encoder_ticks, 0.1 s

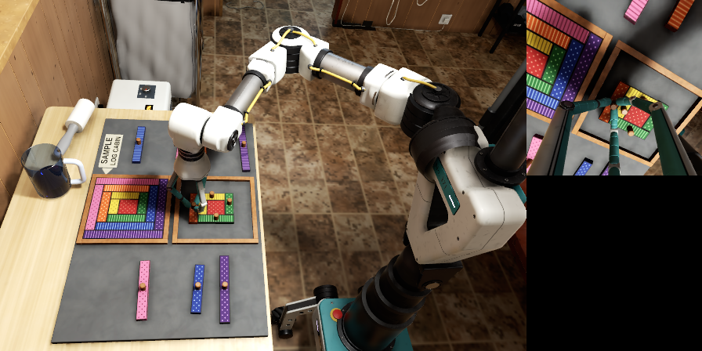R joints 87 48 -87 113 84 -89 -114, 565 -195 34, -1 0 -100, -100 2 1, 11, tips 0 -13 199, 9 5 200, -10 6 200. Torso joints 288. Base. Camera 530 456 953, -13 -63 -77, -99 7 11
3038,2600,1053,3332,3007,1032,747,11,0,-13,199,9,5,200,-10,6,200,288,0,0,2048

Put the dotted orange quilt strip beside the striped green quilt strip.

3043,2599,1057,3332,3013,1026,747,14,0,-15,199,11,6,200,-12,7,200,288,0,0,2048
